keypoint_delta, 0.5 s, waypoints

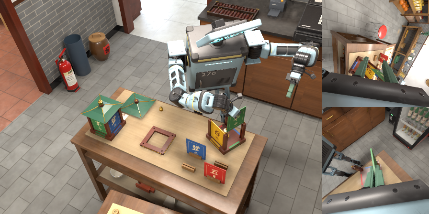R 303 1297 1171, 53 78 34, 54 0 -84, 3. L 593 1263 1248, -36 71 -61, -36 -71 -61, 40. Base. Camera 1609, -6 72 69, 100 9 0

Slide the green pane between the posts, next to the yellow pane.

R500513500502500496498500504 L500500500 B500500500
